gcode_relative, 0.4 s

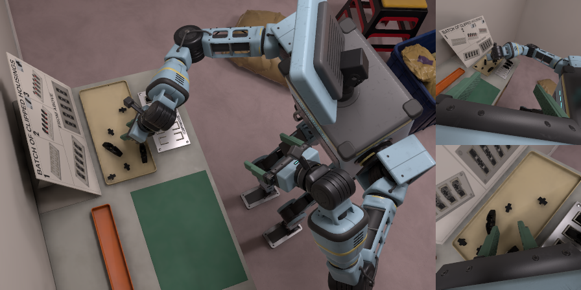R 616 -306 72, 36 -39 -85, -75 -67 -1, 39. L 414 78 458, 15 -83 -54, -98 -19 2, 110. Base. Camera 891 389 1515, -32 -32 -89, -86 49 13

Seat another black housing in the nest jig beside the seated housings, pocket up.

T1 G91 G1 X49.9 Y8.0 Z-17.7 A0.0 B0.1 C-11.7 S38.8
